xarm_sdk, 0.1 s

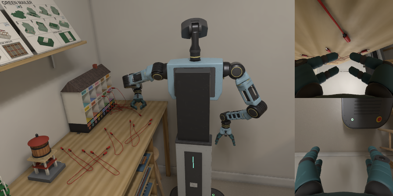R 265 -199 658, 0 0 -100, 0 100 0, 112, tips 19 -66 131, 19 66 131, -19 66 131, -19 -66 131. L 277 476 900, -69 -19 -70, 26 -96 0, 21, tips 19 19 109, 19 -19 109, -19 -19 109, -19 19 109. Base. Camera -1376 -122 1681, 89 28 -36, 27 -96 -8
right.set_servo_cartesian([264.9, -199.3, 658.2, -179.9, -0.1, -180.0])
right.set_gripper_position(850)
right.move_thumb(18.6, -65.9, 131.1)
right.move_index(18.6, 65.7, 131.2)
right.move_middle(-18.6, 65.7, 131.2)
right.move_ring(-18.6, -65.7, 131.2)
left.set_servo_cartesian([276.5, 476.2, 899.9, -179.9, 45.9, 15.4])
left.set_gripper_position(163)
left.move_thumb(18.5, 18.7, 109.2)
left.move_index(18.6, -19.0, 108.8)
left.move_middle(-18.6, -18.6, 109.2)
left.move_ring(-18.6, 18.7, 109.4)
base.move(0.0, 0.0, 0.0)

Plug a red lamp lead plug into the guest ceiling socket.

right.set_servo_cartesian([264.8, -199.1, 658.3, -179.9, -0.1, -180.0])
left.set_servo_cartesian([276.5, 475.3, 886.1, -179.9, 45.9, 16.4])
left.set_gripper_position(156)
left.move_thumb(18.5, 17.7, 108.2)
left.move_index(18.6, -18.0, 107.8)
left.move_middle(-18.6, -16.6, 108.1)
left.move_ring(-18.6, 16.7, 108.4)
base.move(0.0, 0.2, 0.0)
